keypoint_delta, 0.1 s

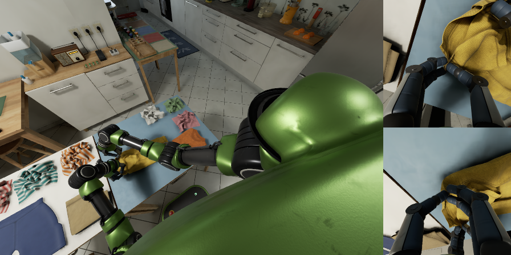R -469 771 276, 0 100 -8, 98 2 20, 0, tips 0 -6 143, 12 7 145, -12 6 145. L -410 769 166, -5 100 0, 52 2 85, 0, tips 0 7 144, 12 -8 146, -12 -8 146. Base. Camera 1637, 0 85 53, 100 0 0

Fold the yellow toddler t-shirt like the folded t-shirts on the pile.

R504491503497500498497501498t500502499i500499499m500498499 L505491501495501501495500501t500496498i500504498m500505498 B500500500
